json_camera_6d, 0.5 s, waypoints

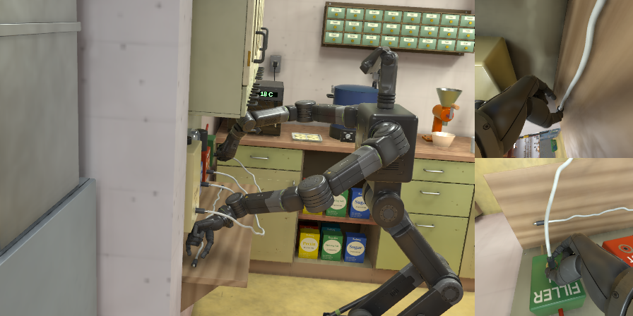R -83 -22 2478, -68 18 71, 2 97 -23, 15, tips 16 28 124, 15 70 125, 7 44 68, -10 41 60, -22 40 55. L -135 315 1789, -17 83 -54, 98 18 -3, 16, tips 15 -25 125, 15 -69 125, 6 -43 74, -10 -41 66, -21 -40 60. Base. Camera 794, 6 -97 -25
{"right": {"position": [-0.083, -0.022, 2.478], "rotation": [0.732, 0.143, 0.666, 0.018, 0.973, -0.229], "gripper": 0.015, "thumb": [0.016, 0.028, 0.124], "index": [0.015, 0.070, 0.125], "middle": [0.007, 0.044, 0.068], "ring": [-0.010, 0.041, 0.060], "little": [-0.022, 0.040, 0.055]}, "left": {"position": [-0.135, 0.315, 1.789], "rotation": [-0.074, 0.532, 0.843, 0.983, 0.181, -0.028], "gripper": 0.016, "thumb": [0.015, -0.025, 0.125], "index": [0.015, -0.069, 0.125], "middle": [0.006, -0.043, 0.074], "ring": [-0.010, -0.041, 0.066], "little": [-0.021, -0.040, 0.060]}, "base": [0.000, 0.000, 0.000]}

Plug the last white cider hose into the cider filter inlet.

{"right": {"position": [-0.062, -0.020, 2.440], "rotation": [0.765, 0.302, 0.569, -0.164, 0.945, -0.282], "gripper": 0.016, "thumb": [0.015, 0.025, 0.124], "index": [0.015, 0.068, 0.126], "middle": [0.006, 0.044, 0.073], "ring": [-0.010, 0.041, 0.065], "little": [-0.021, 0.039, 0.059]}, "left": {"position": [-0.135, 0.314, 1.789], "rotation": [-0.074, 0.532, 0.843, 0.983, 0.181, -0.028], "gripper": 0.016, "thumb": [0.015, -0.025, 0.125], "index": [0.015, -0.069, 0.125], "middle": [0.006, -0.043, 0.074], "ring": [-0.010, -0.040, 0.065], "little": [-0.021, -0.040, 0.060]}, "base": [0.000, 0.000, 0.000]}
